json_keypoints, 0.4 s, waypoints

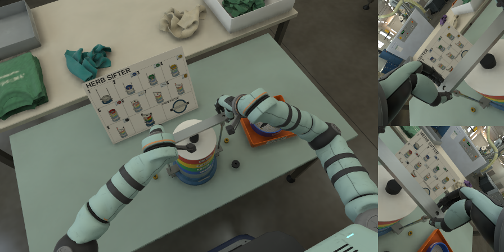R 538 -110 323, 0 0 -100, 99 11 0, 24, tips 13 22 104, 18 58 105, 3 58 104. L 537 107 321, 0 0 -100, -100 10 0, 24, tips 13 -22 104, 15 -58 105, 4 -58 104. Base. Camera 194 154 1062, 43 -18 -89, -43 -90 -3
{"right": {"points": [537.7, -110.3, 442.8, 515.9, -112.2, 322.8, 559.3, -107.5, 322.7], "thumb": [13.5, 21.8, 104.2], "index": [18.3, 58.5, 105.1], "middle": [3.3, 57.6, 104.3]}, "left": {"points": [537.1, 107.6, 441.4, 515.2, 109.4, 321.5, 558.6, 105.2, 321.4], "thumb": [12.6, -21.7, 104.0], "index": [15.3, -58.2, 104.7], "middle": [3.9, -57.6, 104.1]}, "base": [0.0, 0.0, 0.000]}

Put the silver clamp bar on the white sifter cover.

{"right": {"points": [537.4, -111.0, 439.1, 522.7, -112.1, 319.1, 551.7, -108.9, 319.1], "thumb": [14.9, 53.8, 90.2], "index": [17.0, 36.4, 97.1], "middle": [3.6, 47.7, 100.4]}, "left": {"points": [536.8, 108.7, 438.3, 522.5, 109.8, 318.3, 550.7, 107.0, 318.3], "thumb": [13.7, -55.7, 89.0], "index": [16.6, -34.4, 95.4], "middle": [4.4, -46.7, 99.9]}, "base": [-0.1, 0.1, 0.000]}
